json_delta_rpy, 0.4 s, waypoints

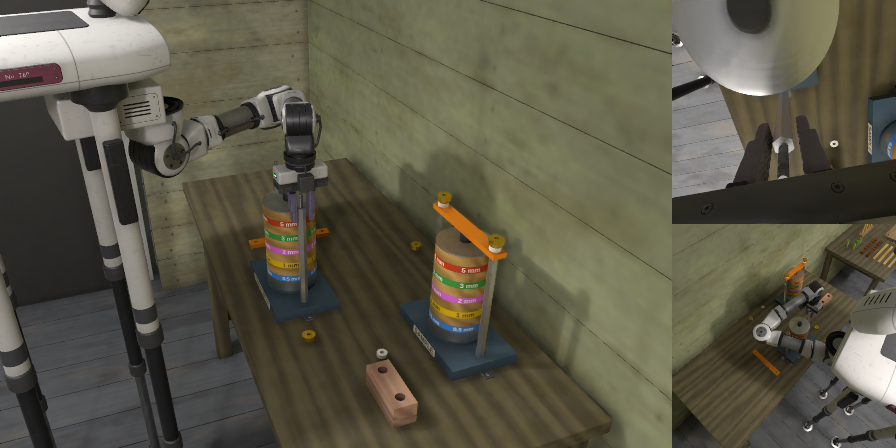R 472 -238 1024, 0 0 -100, 99 -16 0, 26. Base. Camera -88 -1309 1673, 45 75 -49, 85 -52 0

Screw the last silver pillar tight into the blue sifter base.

{"arm": {"position": {"x": -0.1, "y": -0.2, "z": 0.0}, "rotation": {"roll": -0.2, "pitch": 0.1, "yaw": 33.6}}}
